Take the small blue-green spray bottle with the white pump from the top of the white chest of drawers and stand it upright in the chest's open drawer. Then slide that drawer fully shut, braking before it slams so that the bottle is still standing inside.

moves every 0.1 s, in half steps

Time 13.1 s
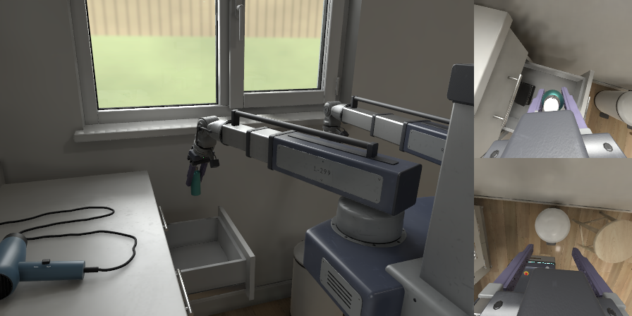C518 R597630607500600500595500532080e605566583 L463625548474591532577500564034e495566508

R500556500e500546500 L501554498e500546504
R500558500e500546500 L501554498e501546503
R501556498e500546500 L503552499e501546503
R501556498e500546500 L503552499e502546501
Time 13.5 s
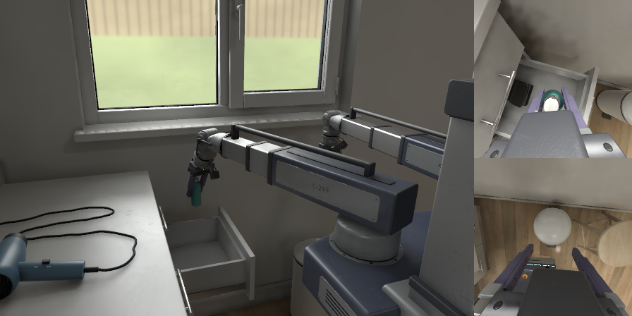C518 R597640607500600500595500532080e605576583 L463635548474591532577500564034e495576509

R501558498e500546500 L500554500e499546502
R500558500e500546500 L500554500e498546503
R500558500e500546500 L500554500e499546502
R500556500e500546500 L501550498e503546499
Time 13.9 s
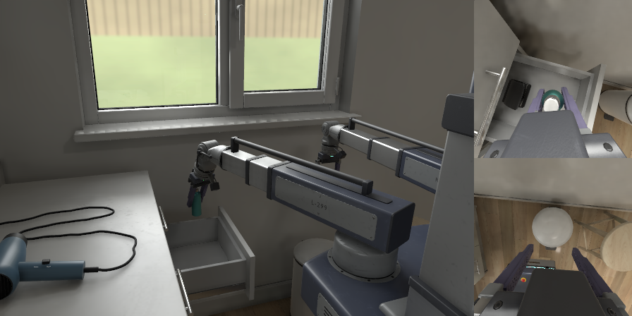C518 R597649607500600500595500532080e605586583 L463644548474591531577500564034e495586509

R501556498e500546500 L501552498e500546500
R501556498e500546500 L501552498e500546500
R500556500e500546500 L500552500e499546502
R500556500e500546500 L500552500e499546502
